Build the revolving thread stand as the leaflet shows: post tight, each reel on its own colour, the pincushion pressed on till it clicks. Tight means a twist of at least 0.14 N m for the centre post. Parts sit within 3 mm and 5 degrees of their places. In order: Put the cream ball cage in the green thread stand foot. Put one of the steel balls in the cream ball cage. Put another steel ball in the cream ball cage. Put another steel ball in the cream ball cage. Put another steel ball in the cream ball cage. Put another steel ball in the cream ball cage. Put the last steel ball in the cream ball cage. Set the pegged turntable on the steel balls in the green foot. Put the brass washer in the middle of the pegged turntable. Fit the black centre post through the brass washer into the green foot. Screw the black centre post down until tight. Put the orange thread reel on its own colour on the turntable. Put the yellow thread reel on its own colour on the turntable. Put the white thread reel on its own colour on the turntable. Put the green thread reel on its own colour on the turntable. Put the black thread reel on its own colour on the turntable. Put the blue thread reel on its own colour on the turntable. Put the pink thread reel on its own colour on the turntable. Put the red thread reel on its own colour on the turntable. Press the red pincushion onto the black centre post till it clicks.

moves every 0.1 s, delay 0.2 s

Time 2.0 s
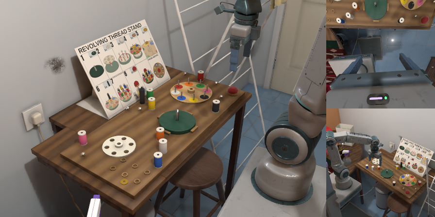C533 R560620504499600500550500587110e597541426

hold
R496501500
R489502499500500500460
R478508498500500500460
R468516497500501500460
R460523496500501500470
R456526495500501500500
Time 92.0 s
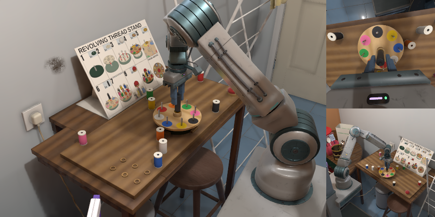C533 R513670527500600500447500415030e519567451

R500500500500445500500
R500500500499446500500
R499499500499446500500e514493509
R500499500499445500500
R500500500499445500500
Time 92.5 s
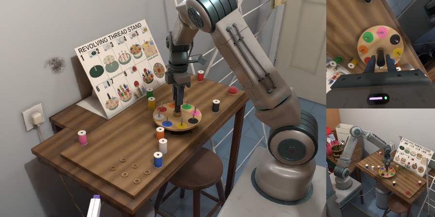C533 R513670527500600500545500411030e530561457

R500501500499446500500
R500500500499446500500
R500500500499445500500
R500500500499445501500
R500500500499446501500
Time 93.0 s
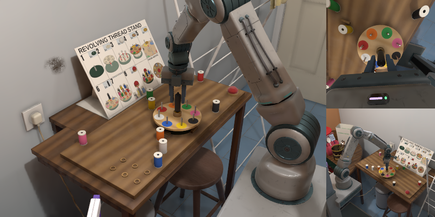C533 R513670527500600500599500483030e538558462

R500500500500446500500
R500500500500445500500
R500499500499445500500
R500499500499446500500
R500500500500446500500e509499506
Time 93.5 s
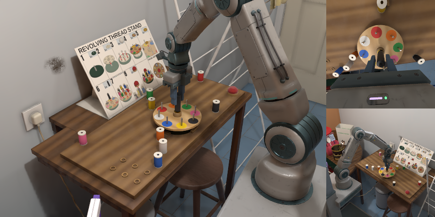C533 R513670527500600500556500583030e545556467

R500501499500445500500
R500500499499445500500
R500500501499445500500
R500500501500445500500
R500500500500446500500
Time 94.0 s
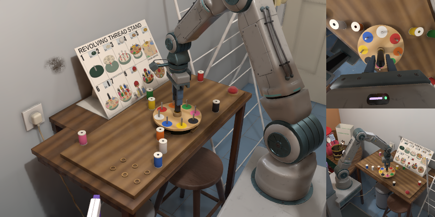C533 R513670527500600500458500591030e551555471

R500500499499446500500
R500500500499445500500
R500500500499449501500
R500500500500469501500
R500500500500493500489
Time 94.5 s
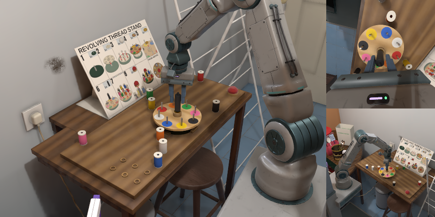C533 R513670527501600500402501520030e558556476

R500500500500521500500
R500500500500544500500
R499500499500554500496
R499500499501555500500
R499500499501555500500
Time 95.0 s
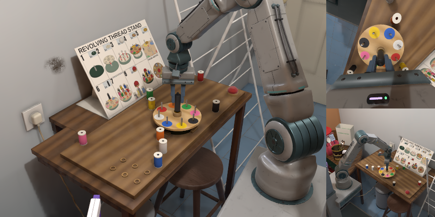C533 R513670527500600500401500515021e558556476

R499500500500555500500
R499500500500555500500e484501489
R499500500501555499500
R499500500501555499500
R499500500500556500500
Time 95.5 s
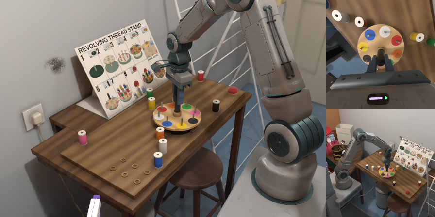C533 R513670527500600500462500593021e551555471

R499500500501555500500
R499500500501555500500
R499500500501555500500
R500500501501555500500
R500500501501555500500
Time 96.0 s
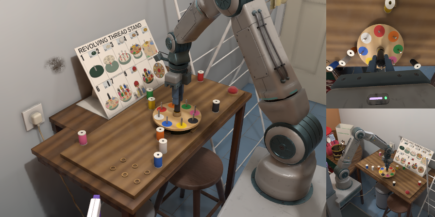C533 R513670527500600500561500579021e544556466

R500500501501555500500
R500500501501554499500
R500500501501554499500
R501500501501555499500
R501500501501555499500
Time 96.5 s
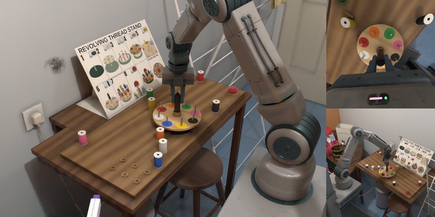C533 R513670527500600499599500488021e537558462

R501500501501555499500
R501500500501555499500
R501500500501555499500
R501500500501555499500e480511488
R501500500501554499500
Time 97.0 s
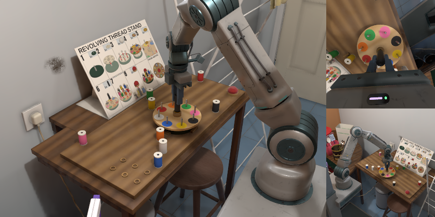C533 R512670527500600500540500408021e529561457

R501500500501554500500
R501500500501555500500
R501500499501551499500
R501499499501532499500
hold
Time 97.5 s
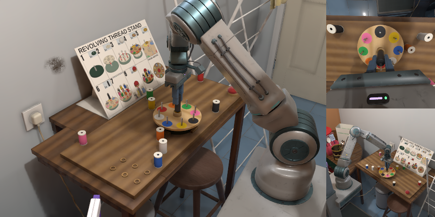C533 R513670527499600500442499419021e519568451

R500499500
R500499500500500500500
hold
R500499500500500500510
R500499500500500500509
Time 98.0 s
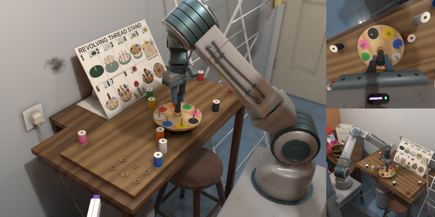C533 R513670527500600500421500439021e516570450

R500500500500496500500
R500501500500477500500
R500500500500456500500e512490506
R500500500499447500500
R500500500499445500500
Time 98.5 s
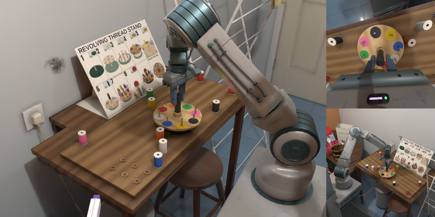C533 R513670527500600500438500422030e518568451

R500500500500445500500
R501500500500445500500
R500500500499446500500
R500500500499446500500
R500499500499445500500
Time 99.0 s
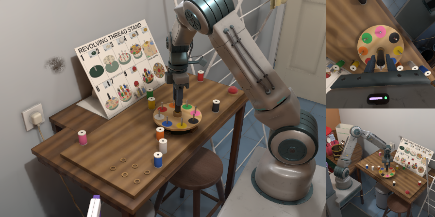C533 R513670527500600500536500407030e527562456

R500499500499445500500
R500500500499446500500
R500500500499446500500
R500500500499445500500
R500500500499445501500e512497507
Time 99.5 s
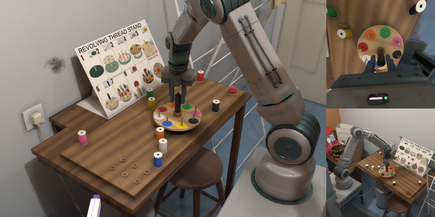C533 R513670527500600500599500483030e536558461

R500500500499446501500
R499500500500446500500
R500500501500445500500
R500500500499445500500
R500500500499446500500
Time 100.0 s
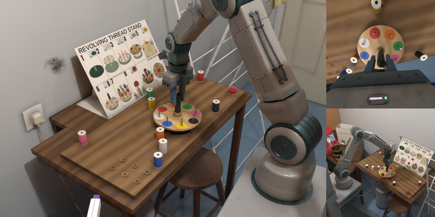C533 R513670527500600500572500569030e543556466

R500500500500446500500
R500500499500445500500
R500500499499445500500
R500500500499446500500
R500500501500446500500
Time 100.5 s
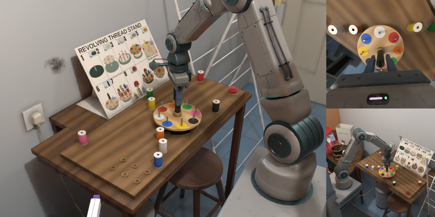C533 R513670527500600500467500594030e550555471

R500500500500445500500
R500500500499445500500
R500500500499446500500
R500500500499449501500
R500500499500468501500
